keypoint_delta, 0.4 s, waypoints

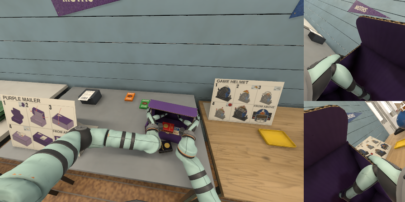R 181 456 398, -27 3 96, 96 -9 27, 81, tips 15 -6 103, 20 86 105, 3 89 105. L 31 455 434, 65 3 76, 76 8 -65, 81, tips 13 11 103, 21 -91 103, 4 -91 105. Base. Head 9 35. Camera 599, -1 67 74, 100 2 0

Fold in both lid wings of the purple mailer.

R526504487488508485471512500t500500501i496487502m500500500 L467506499508505478529507487t500500500i496517504m500502500
